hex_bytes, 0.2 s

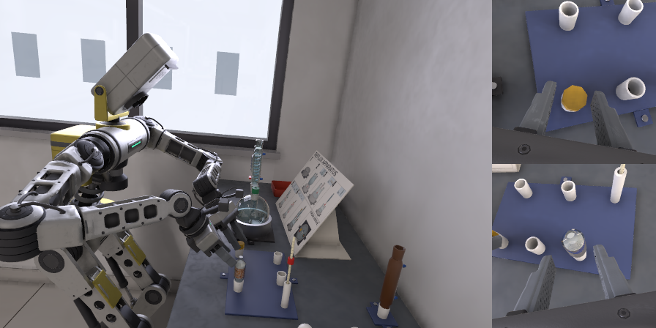R -5 464 716, 62 75 23, 35 0 -94, 44. L 27 525 890, 59 77 -24, -38 0 -93, 40. Base. Camera 579, 3 29 96, 100 -9 0

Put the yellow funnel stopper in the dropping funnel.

8008008008008008009AB801803804800800800FF9800800800
